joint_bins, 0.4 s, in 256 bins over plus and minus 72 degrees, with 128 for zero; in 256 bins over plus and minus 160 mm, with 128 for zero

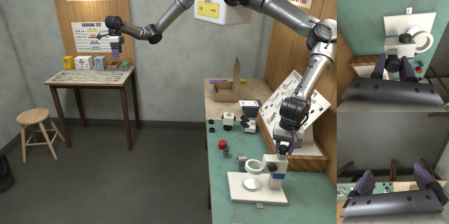R joints 35 25 -26 95 -141 114 51, 541 -253 1204, 1 0 -100, -39 -92 -1, 94. L joints -48 57 18 81 70 -54 -156, 146 672 1000, 0 0 -100, 71 -70 0, 35. Torso joints 667. Base. Camera 836 1172 1587, -34 -80 -49, -91 41 -3

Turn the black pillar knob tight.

128 128 128 128 128 128 128 255 128 128 128 128 128 128 128 134 128 128 128 128
